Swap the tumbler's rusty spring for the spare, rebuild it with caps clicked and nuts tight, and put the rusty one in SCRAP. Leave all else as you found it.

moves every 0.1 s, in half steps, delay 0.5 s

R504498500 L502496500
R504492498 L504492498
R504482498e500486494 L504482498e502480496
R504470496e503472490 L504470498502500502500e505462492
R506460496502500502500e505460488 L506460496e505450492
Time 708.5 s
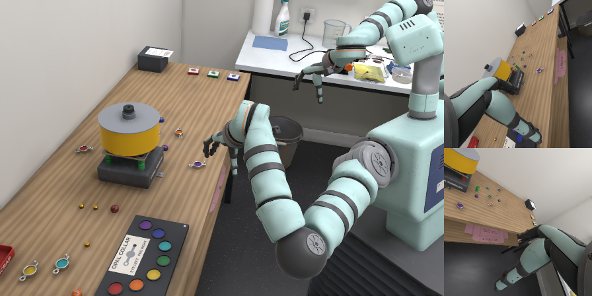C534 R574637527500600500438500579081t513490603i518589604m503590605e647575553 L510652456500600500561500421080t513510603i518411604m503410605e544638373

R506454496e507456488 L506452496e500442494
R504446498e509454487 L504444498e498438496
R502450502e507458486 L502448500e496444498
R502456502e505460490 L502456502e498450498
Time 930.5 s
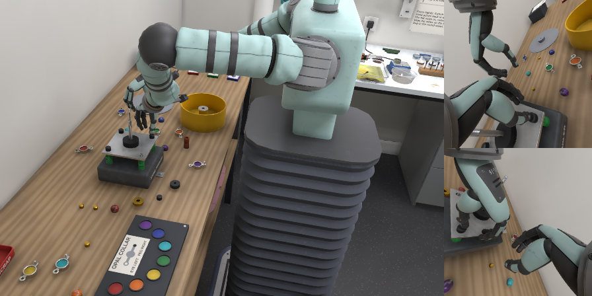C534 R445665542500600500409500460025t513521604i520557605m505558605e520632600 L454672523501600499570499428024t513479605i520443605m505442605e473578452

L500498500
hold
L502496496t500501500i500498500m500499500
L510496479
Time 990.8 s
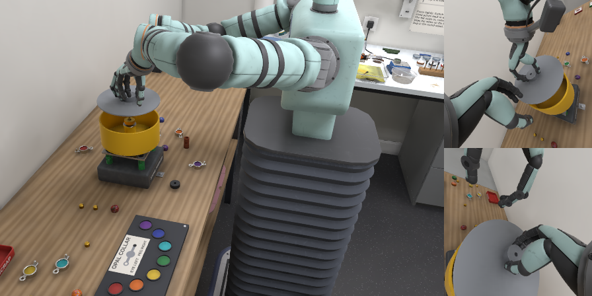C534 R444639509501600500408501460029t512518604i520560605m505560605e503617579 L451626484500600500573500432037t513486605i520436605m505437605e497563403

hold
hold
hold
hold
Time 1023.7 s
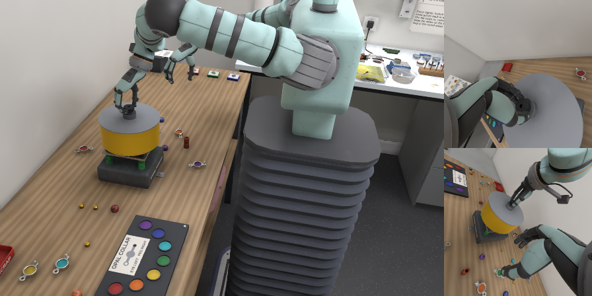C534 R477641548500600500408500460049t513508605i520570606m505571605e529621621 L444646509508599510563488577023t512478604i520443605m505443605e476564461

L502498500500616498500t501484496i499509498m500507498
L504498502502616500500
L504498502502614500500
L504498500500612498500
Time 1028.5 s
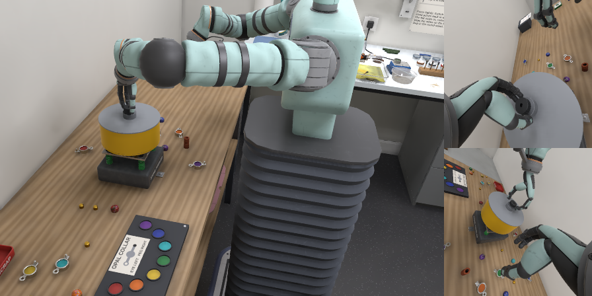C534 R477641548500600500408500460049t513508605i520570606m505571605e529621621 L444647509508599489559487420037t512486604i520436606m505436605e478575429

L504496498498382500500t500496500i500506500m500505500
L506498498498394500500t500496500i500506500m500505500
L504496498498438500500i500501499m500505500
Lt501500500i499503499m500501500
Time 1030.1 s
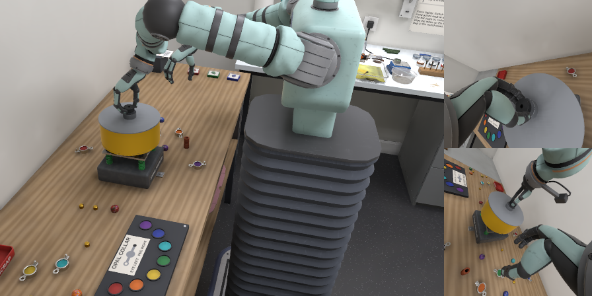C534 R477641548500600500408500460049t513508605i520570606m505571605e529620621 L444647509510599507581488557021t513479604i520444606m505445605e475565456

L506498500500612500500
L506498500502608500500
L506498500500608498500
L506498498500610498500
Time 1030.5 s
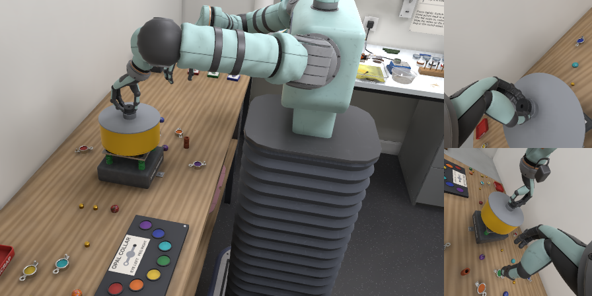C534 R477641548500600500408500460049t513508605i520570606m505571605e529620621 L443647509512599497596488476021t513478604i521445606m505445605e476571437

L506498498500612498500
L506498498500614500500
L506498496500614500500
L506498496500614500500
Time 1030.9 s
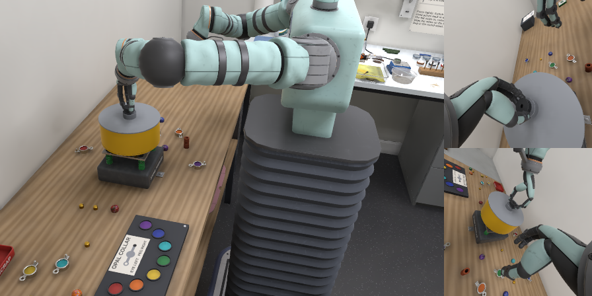C534 R477641548500600500408500460049t513508605i520570606m505571605e529620621 L443647509505599488545488411021t512478604i521445606m505445605e478577428

L506498496500614500500e491504592
L506496496498612502500t505475491i496516494m500511495
L504496496498586502500
L504496496498540502500
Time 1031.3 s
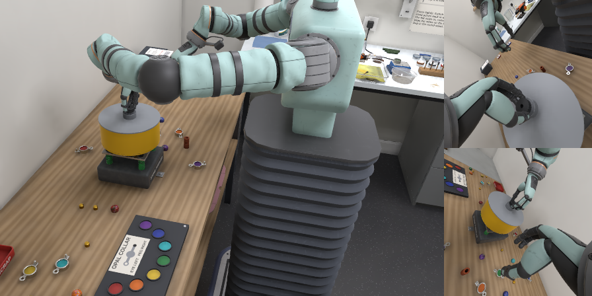C534 R477641548500600500408500460049t513508605i520570606m505571605e529620621 L443647509495599489463488408021t512478604i521445606m505445605e476588435

L504496496498510502500
hold
L502496496
hold
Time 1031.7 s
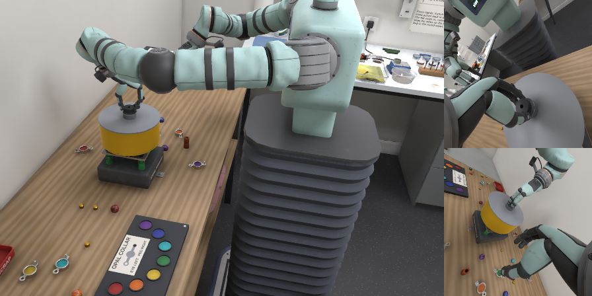C534 R477641548500600500408500460049t513508605i520570606m505571605e530620621 L444647509489599497406489469021t512479604i521445606m505446605e474591453

hold
L502496496500520502500
L502496496500542502500
L502496496500550500500
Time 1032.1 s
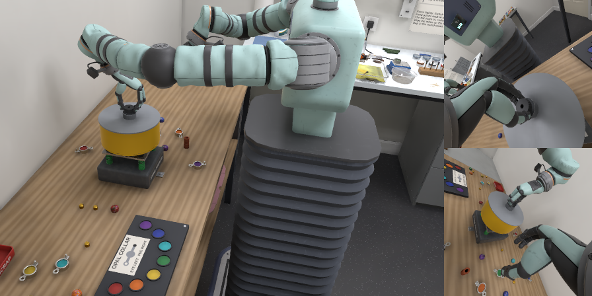C534 R477641548500600500408500460049t513508605i520570606m505571605e530620621 L444647509489599499402489487021t513479604i520445606m505446605e474591457

L502496496500550500500t501474491
L502496496500550500500
L502496496500548502500
L502496498500548502500
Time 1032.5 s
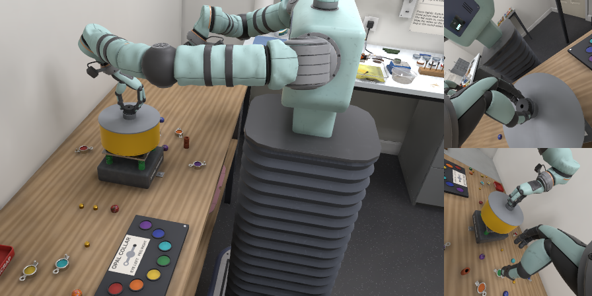C534 R477641548500600500408500460049t513508605i520570606m505571605e530620621 L444647509488599499401488493021t514479604i520445606m505446605e474591458

L502496498500550500500
L502496498500550500500
L502496498500548500500e499494508
L502496498500536500500
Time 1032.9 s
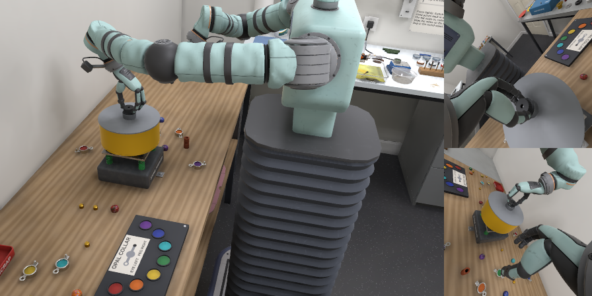C534 R477641548500600500408500460049t513508605i520570606m505571605e530620621 L444647509489599504406488531021t514479604i520445606m505446605e475591464

L502496498500522500500t499475491m500509496
L502496498500516502500e500492502
L502496498500516502500
L500496498500518500500t497475490
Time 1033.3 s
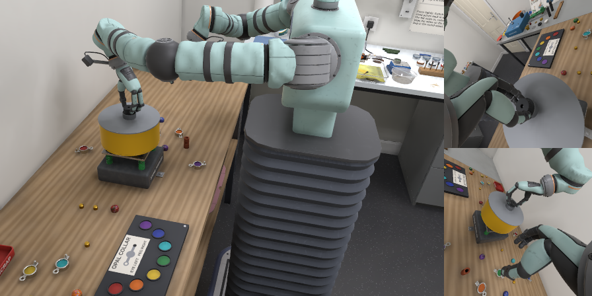C534 R477641548500600500408500460049t513508605i520570606m505571605e530620621 L444647509491599508424488564021t514479604i519444606m505446605e475591466

L502496498500496500500
hold
hold
hold
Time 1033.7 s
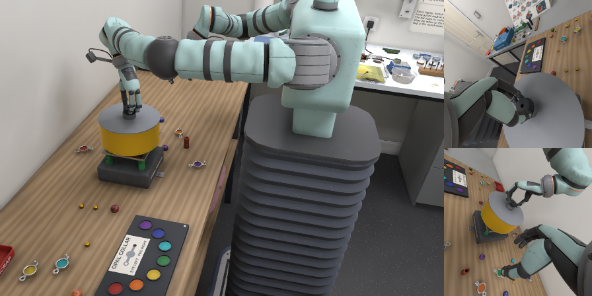C534 R477641548500600500408500460049t513508605i520570606m505571605e529620621 L444647509492599509439488578021t515478604i519444606m505446605e475589466

hold
L504496498500520500500e500496502
L502496498500538500500t497475491i499516495
L502496498502542500500e498498494
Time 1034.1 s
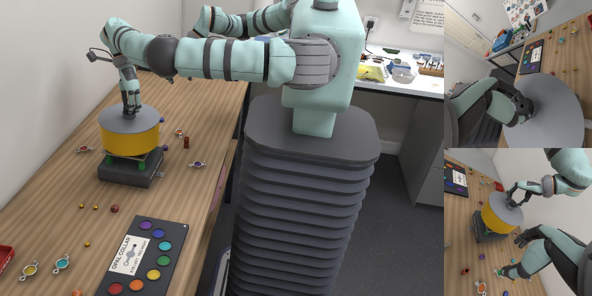C534 R477641548500600500408500460049t513508605i520570606m505571605e529620621 L444647509493599509440488579021t514478604i519444606m505446605e475589466

L502496498502544500500
L500496498500544500500e501500490
L500496498500544502500
L500496498500544502500
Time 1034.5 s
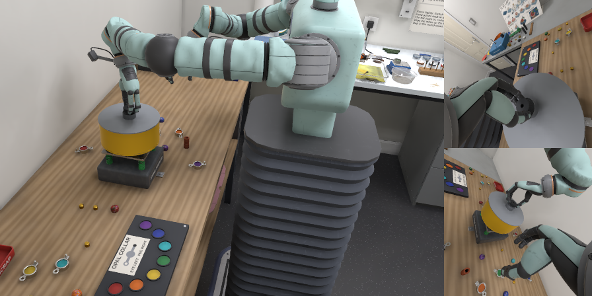C534 R477641548500600500408500460049t513508605i520570606m505571605e529620621 L444647509494599510448488584020t514478604i519444606m505446605e475588466

L500496498500542500500e499502486
L500496498500526500500
Lt496481494i498513496m500506497
Lt498493498i499505499m500502499
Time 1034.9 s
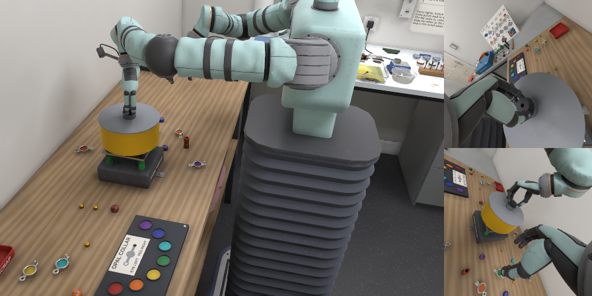C534 R477640548500600500408500460049t513508605i520570606m505571605e529620621 L444647509497599512477488597020t514478604i521444606m505446605e474588464

Lt499500500i500499500m500499500
Lt499501500m500498500
Lt499502500i501499500m500498500
Lt499502500i500498500m500498500
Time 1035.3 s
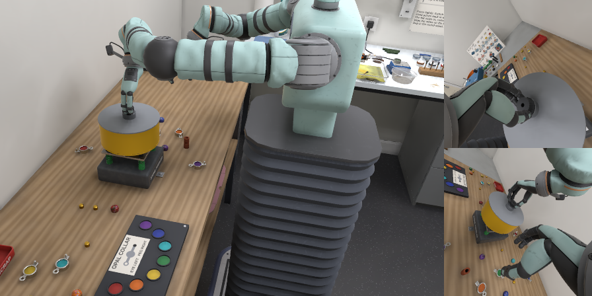C534 R477641548500600500408500460049t513508605i520570606m505571605e529620621 L444647509500599512500488599020t515478604i521443606m505447605e474588462

Lt499505500i500494499m500494500
Lt499506500i499494499m501490500
Lt499504500i499496499m501491500
Li500499500m501496500
L502496498500494500500t499500500
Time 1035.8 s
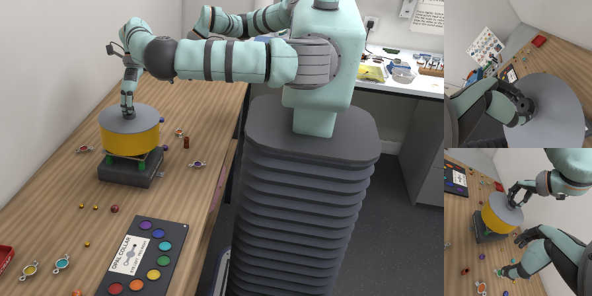C534 R477641548500600500408500460049t513508605i520570606m505571605e529620621 L444647509500599512501488599025t514481604i521441606m505444605e474588462

L502498498502458500500i500501500m500501500
L504498498502420500500
L504496500500404500500
L502496500500402500500
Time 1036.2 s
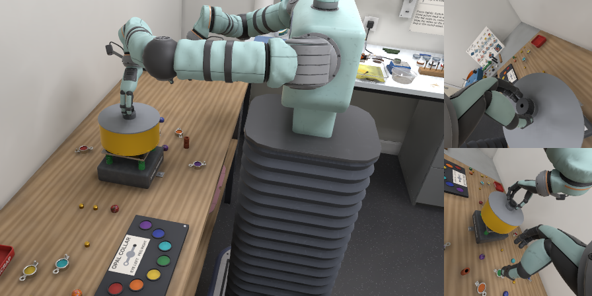C534 R477641548500600500408500460049t513508605i520570606m505571605e529620621 L444647509500599512501488599038t513486604i520435605m505435605e474588462

L504496500500402500500
L504496498500402500500
L502496498500402500500e498518478
L504498498500402500500e495540460
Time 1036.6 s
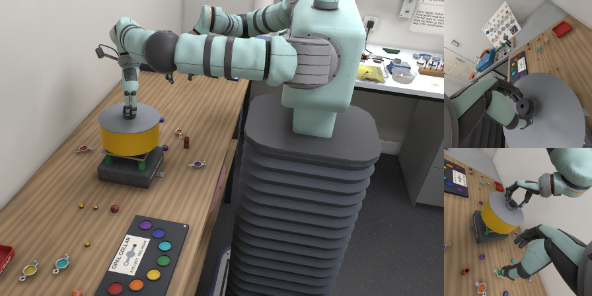C534 R477641548500600500408500460049t513508605i520570606m505571605e529620621 L444647509495599511461488591038t513486604i520436605m506435605e474586465

L502498498500402500500e498542444
L502496498500408500500
L502486498502444500500
L502474498502482500500
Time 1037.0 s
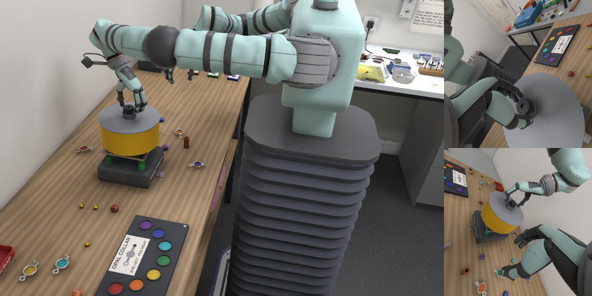C534 R477641548500600500408500460049t513508605i520570606m505571605e529620621 L444647509488599504409488539037t513486604i520436605m506435605e475584467

L504474500
L504478500
L502484500
L504486498500498500500t500497500i500503500m500502500
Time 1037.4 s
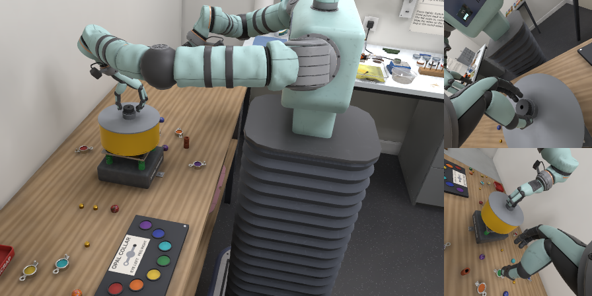C534 R477641548500600500408500460049t513508605i520570606m505571605e529620621 L444646509489599496405488471037t513486604i520436605m506435605e474590455

L516480499500482498500t500496500i500502500
L532476502502462494500t501488498i499506499m500505499
L557490512507440492500t500499500i500501500m500501500
L579510522509420491500t501491498i500505499m500505499
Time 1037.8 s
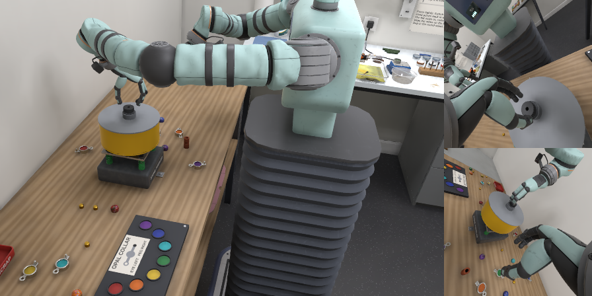C534 R477641548500600500408500460049t513508605i520570606m505571605e529620621 L444641509489599496406488468037t513486604i520436605m506435605e474588453

L586530532511406491500t499504501i500499501m500500501e520520413
L583544542515402491500e519514433
L569546545516410495500e513508461
L557544544514422497500i500499500e505506484
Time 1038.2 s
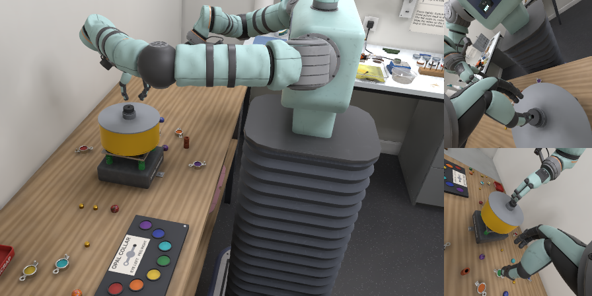C534 R477641548500600500408500460049t513508605i520570606m505571605e529620621 L449638510492600495414490449026t513479604i520440605m506439605e474586447

L551546544514428497500t500501500e504532500
L549552546514430499500e514598507
L545552547514428503500e533652518
L536558551512440505500e539650539
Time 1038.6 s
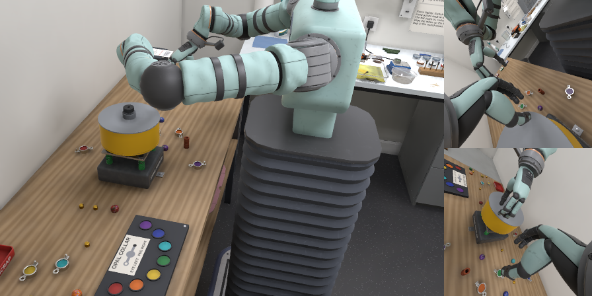C534 R477641548500600500408500460049t513508605i520570606m505571605e529620621 L466646518500600500467500405028t513481604i520439606m506440605e477589430

L530568556508466505500e536614555
L526582556504486502500e532586557
L521584548
L514574533
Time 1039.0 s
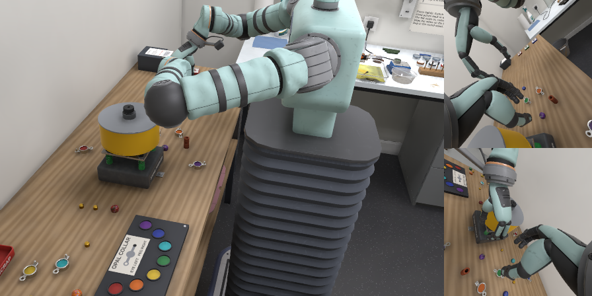C534 R477641548500600500408500460049t513508605i520570606m505571605e529620621 L477657529499600508522508403030t512482605i520439606m506439605e479598429

L507556519
L506538506
L504524502
L502514500
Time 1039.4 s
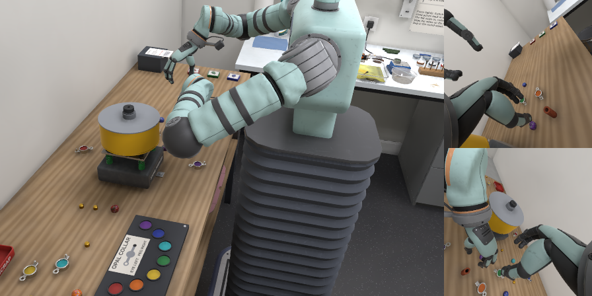C534 R477641548500600500408500460049t513508605i520570606m505571605e529620621 L483673540495599512543513411030t512482605i520439606m506439606e486624439

hold
hold
hold
hold
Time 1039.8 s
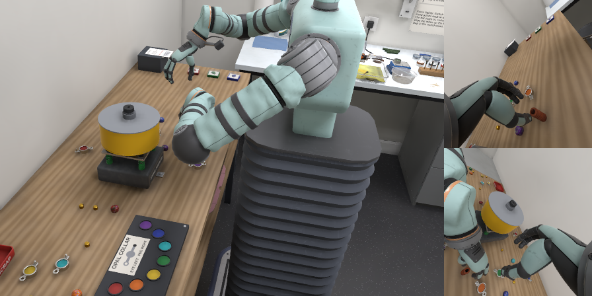C534 R477641548500600500408500460049t513508605i520570606m505571605e529620621 L484685544494599512543514411030t512482605i520439606m506439606e491632445

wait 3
L502516498
L502536498
L502538498
L502530498
L502520498
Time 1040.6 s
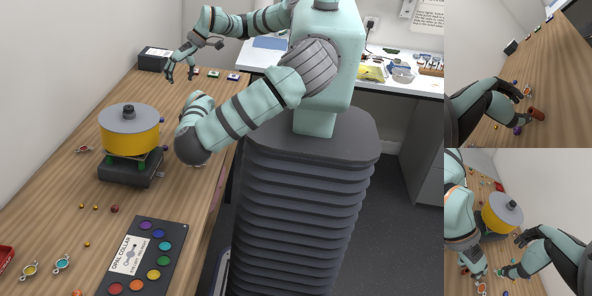C534 R477641548500600500408500460049t513508605i520570606m505571605e529620621 L484686545494599512543514411030t512482605i520439606m506439606e492633445

L502512498
L502506498
hold
hold
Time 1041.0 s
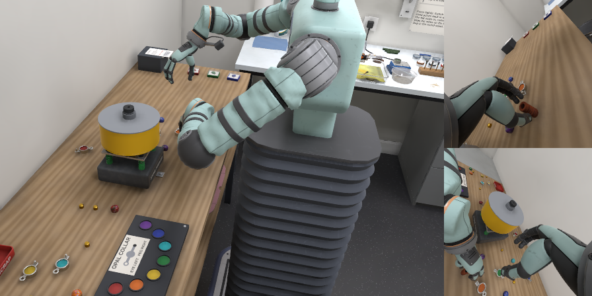C534 R477641548500600500408500460049t513508605i520570606m505571605e529620621 L484694545494599512543514411030t512482605i520439606m506439606e494636446

Lt500497500i500503500m500503500
Lt500495500i500506500m500506500
Lt500495500
Lt500495500i500506500m500506500
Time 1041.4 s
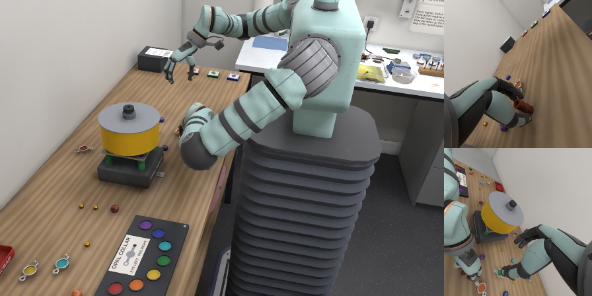C534 R477641548500600500408500460049t513508605i520570606m505571605e529620621 L484697544494599512543514411030t512482605i520439606m506439606e496638446

Lt500496500i500506500m500506500
Lt500496500i500506500m500506500
Lt500496500i500506500m500506500
Lt500499499i500502499m500501499
Lt501495498i500503498m500502498
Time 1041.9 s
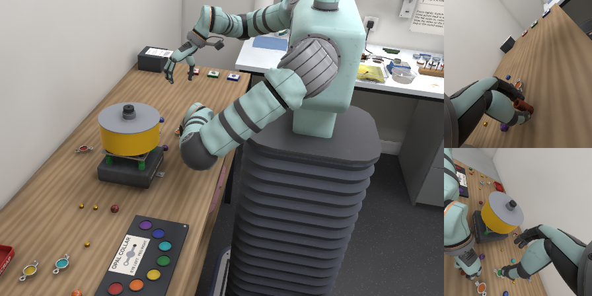C534 R477641548500600500408500460049t513508605i520570606m505571605e529620621 L484696544494599512543514411020t513478605i520444606m506445606e496638446

Lt501490497i499504498m499504498
Lt501488497i499505499m499505498
L502496500i499505499
Li499506498
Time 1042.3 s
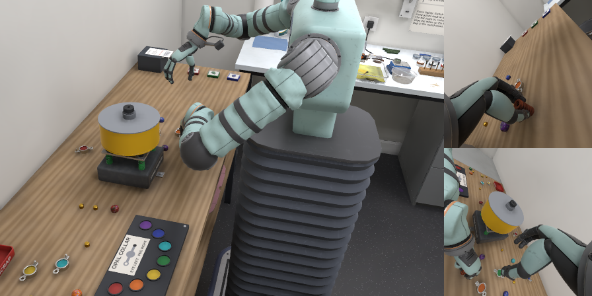C534 R477641548500600500408500460049t513508605i520570606m505571605e529620621 L484696544494599513543514411013t513475605i520450606m506450606e496638446

hold
hold
R502482498 L500478498
R502468498 L500458498e482480495
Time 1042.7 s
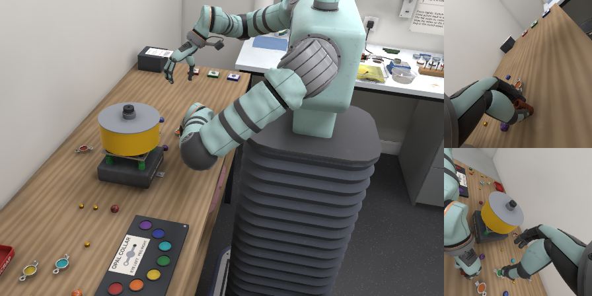C534 R477641548500600500408500460049t513508605i520570606m505571605e529620621 L484697544494599512543514411011t513474604i520450606m505451605e496638446

R502468498 L502442498e476472494
R502474498 L502432500e476470494
R502480498 L502436500e478472496
R502484500 L502444500
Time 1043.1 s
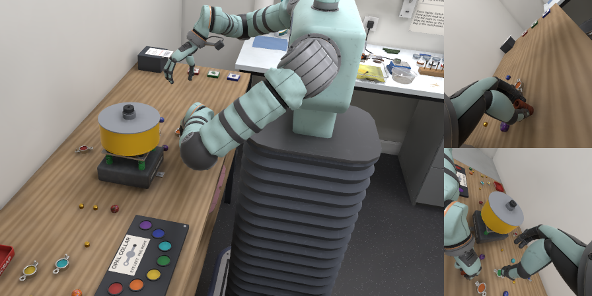C534 R477640548500600500408500460049t513508605i520570606m505571605e529620621 L484696545494599512543514411010t513474604i520450605m505451605e496638446

L502458498
L502470498
L502476500
L500484500
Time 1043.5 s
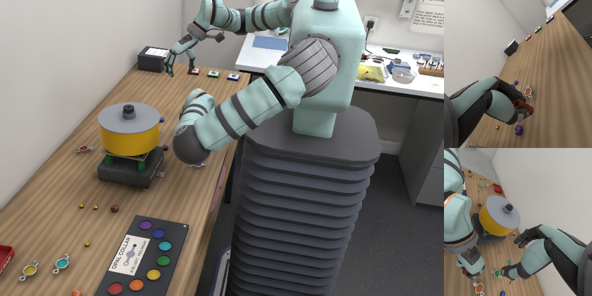C534 R477634548500600500408500460049t513508605i520570606m505571605e527616622 L484683545494599513543514411010t513474604i520450605m505451605e492632445

L502490498
hold
hold
hold
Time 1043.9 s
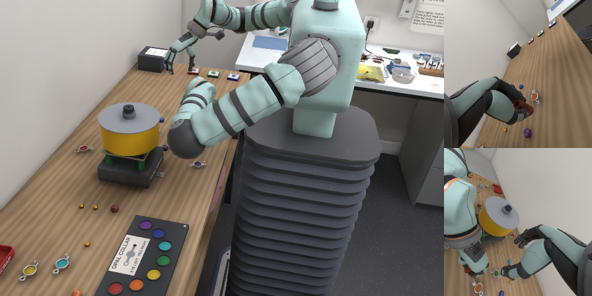C534 R477633548500600500408500460049t513508605i520570606m505571605e526615622 L484675544494599512543514411010t513474604i520450605m505451605e489628444

R502496498
hold
R502496498e494502500 Le494504502
Re488504501 L502496500e490510501
R502496498e486506503 Le488514501
Re484504503 L500494498e488514501
Re484504503 L500494498e486516501
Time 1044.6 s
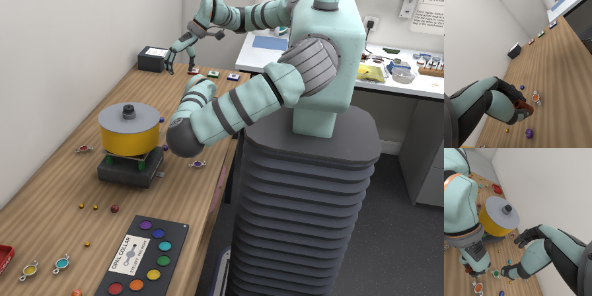C534 R477633548500600500408500460049t513508605i520570606m505571605e526615622 L484674544494599512543514411010t513474604i520450605m505451605e488628444

R502494498e482504505 Le484520503
Re480504505 Le482522503
Re478504504 Le480522505
Re478504504 Le477522506
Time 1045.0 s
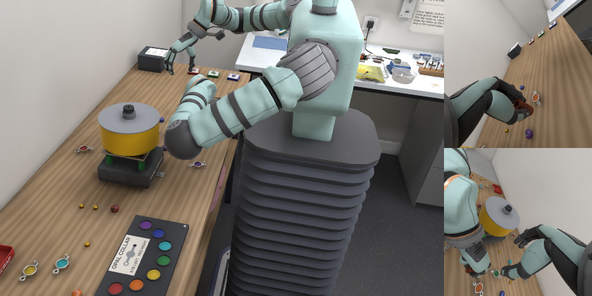C534 R477633548500600500408500460049t513508605i520570606m505571605e524615622 L484674545494599512543514411010t513474604i520450605m505451605e486630445

Re478504504 Lt499490497e477524506
Re478504504 L502494500e477524506
Re480504505 Le477522508
Re480502503 Le477522508
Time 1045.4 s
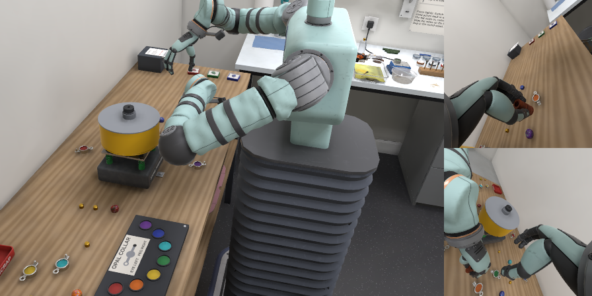C534 R477633548500600500408500460049t513508605i520570606m505571605e520616623 L484674544494599512543514411010t513474604i520450605m505451605e483634445

Re482504503 Le475522508
Re482504503 Le475522510
Re482504503 Le475520510
Re482506501 Le475518512
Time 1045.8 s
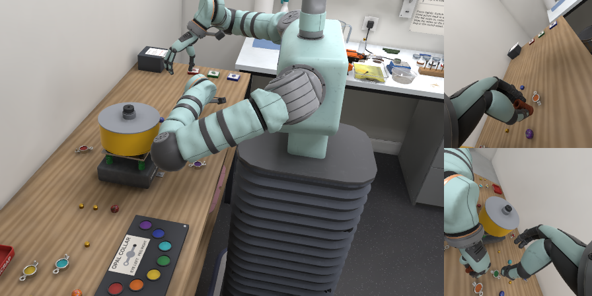C534 R477633548500600500408500460049t513508605i520570606m505571605e515617624 L484674545494599513543514411010t512474604i520450605m505451605e478640446

Re482508501 L502498498e475518512
R502498498e486506501 Le477516510
Re490506501 Lt502490497m501505498e483512509
Re492506499 Le487510507
